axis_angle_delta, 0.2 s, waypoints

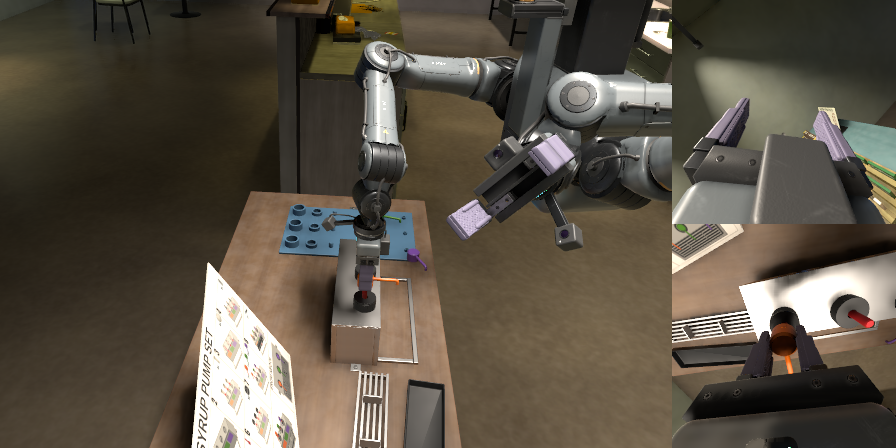R 433 56 982, 0 0 -100, -22 -98 0, 35. L 434 584 1490, 64 74 22, 55 -25 -79, 94. Base. Camera 671 1030 1748, -14 -84 -53, -99 15 3

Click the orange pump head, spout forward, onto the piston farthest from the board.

right position: -0.2 -0.1 -1.7; rotation: -0.67 -0.28 0.69 0.1; gripper: 2.3
left position: 0.0 0.0 0.0
